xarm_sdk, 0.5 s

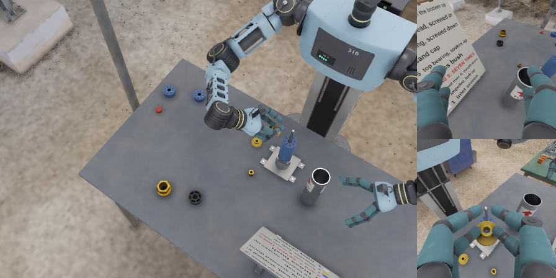R 422 -45 332, -59 64 -50, 74 68 0, 10, tips 19 -13 130, 19 14 130, -19 17 131, -19 -17 131. L 502 262 302, 50 -71 -50, -82 -57 0, 112, tips 19 66 131, 19 -66 131, -19 -66 131, -19 66 131. Base. Camera 1036 175 1477, -35 -29 -89, -59 81 -3
right.set_servo_cartesian([421.7, -45.4, 331.8, -179.8, -59.8, 132.4])
right.set_gripper_position(79)
right.move_thumb(18.6, -12.8, 130.2)
right.move_index(18.6, 13.8, 130.4)
right.move_middle(-18.6, 16.6, 130.9)
right.move_ring(-18.6, -16.6, 130.7)
left.set_servo_cartesian([502.0, 262.3, 301.8, 179.6, -59.9, -54.6])
left.set_gripper_position(850)
left.move_thumb(18.6, 66.1, 131.1)
left.move_index(18.6, -66.1, 131.1)
left.move_middle(-18.6, -66.1, 131.0)
left.move_ring(-18.6, 66.1, 131.0)
base.move(0.0, 0.0, 0.0)

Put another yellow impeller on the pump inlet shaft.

right.set_servo_cartesian([397.1, -19.8, 329.9, -179.9, -59.8, 132.4])
right.set_gripper_position(80)
right.move_thumb(18.6, -13.0, 130.1)
right.move_index(18.6, 14.1, 130.8)
right.move_middle(-18.6, 13.7, 130.2)
right.move_ring(-18.6, -14.0, 129.9)
left.set_servo_cartesian([502.1, 262.4, 301.7, 179.6, -59.9, -54.6])
base.move(0.1, -0.2, 0.0)
